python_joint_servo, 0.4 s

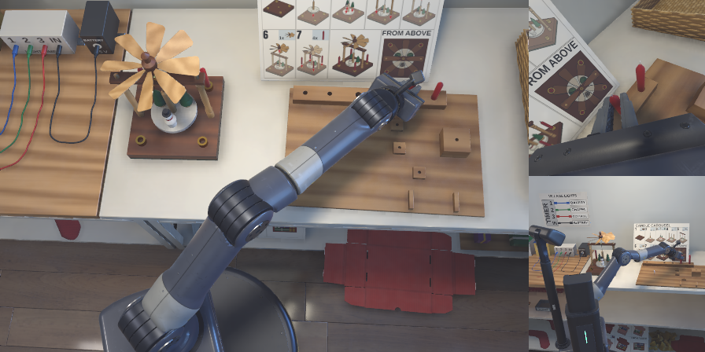R joints 65 56 37 8 35 -11, 413 -713 79, 41 -68 -60, -86 -52 0, 14. Torso joints 273. Base. Camera -93 -292 1156, 34 -3 -94, -27 -96 -7
arm.servo_j([1.134, 0.970, 0.646, 0.146, 0.611, -0.188])
arm.gripper.move(0.014)
torso.move(0.273)
base.move(0.000, 0.000, 0.000)

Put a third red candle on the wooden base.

arm.servo_j([1.135, 0.971, 0.631, 0.144, 0.625, -0.185])
arm.gripper.move(0.007)
